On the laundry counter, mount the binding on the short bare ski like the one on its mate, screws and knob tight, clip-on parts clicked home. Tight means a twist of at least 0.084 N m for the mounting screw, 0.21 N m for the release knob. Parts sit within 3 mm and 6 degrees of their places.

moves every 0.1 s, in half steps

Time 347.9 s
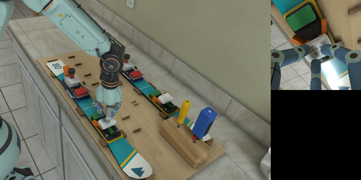C538 R495663414500600500593500463016t500483646i513508646m486508646e425549412

Rt500503501i497498501m503498501
Rt500500502
Rt500503501i498499501m502499501
Rt500509496i489494494m510494494
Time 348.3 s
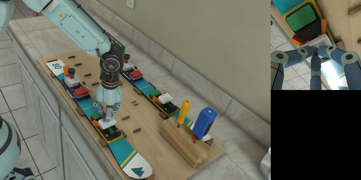C538 R495663414500600500593500463009t500487647i511506647m489506647e425549412

Rt500502500i499499500m502499500
Rt500508496i489494494m511494494
R500502500t500497502i503502502m497502502
R500506500t500498501m498501501
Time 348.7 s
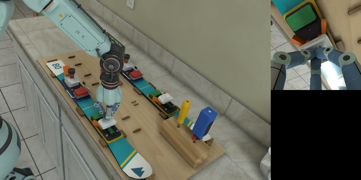C538 R495663414500600500593500463000t500492645i506503645m493504645e425549412

R500512500
R500518500
R500520500
R500528500m499501501
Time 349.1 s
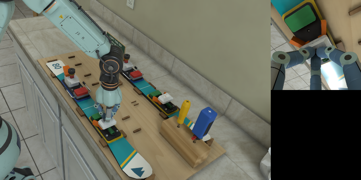C538 R495664414500600500593500463004t500490646i508505646m491505646e426549412

R500532500t500502500i497498499m502499499
R500538500t500506498i492495496m508495496
R500540500t500512494i485491490m515491490
Rt500515492i481488486m519488486
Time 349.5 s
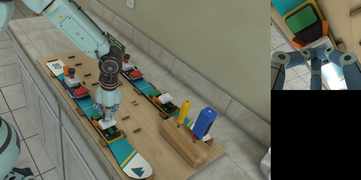C538 R494665414500600500593500463000t500492644i506504644m494504644e427550412

R506530497t500516491i480487485m520488485
R506518497t500519489i476485480m524486480
R506506497t500521487i474485478m526485478
R506492497
